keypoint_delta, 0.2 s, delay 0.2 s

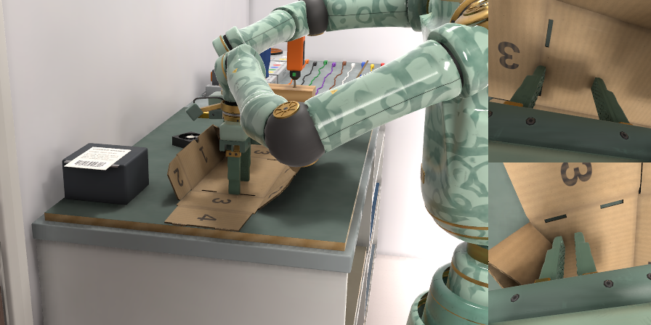R -4 438 1406, 7 100 -2, 96 -7 -26, 15. L -6 449 1253, 0 100 0, 24 0 97, 64. Base. Camera 478, 0 31 95, 100 -1 0

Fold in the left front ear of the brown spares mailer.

R505499505494501501503501499 L498510499501501504501501494 B500500500
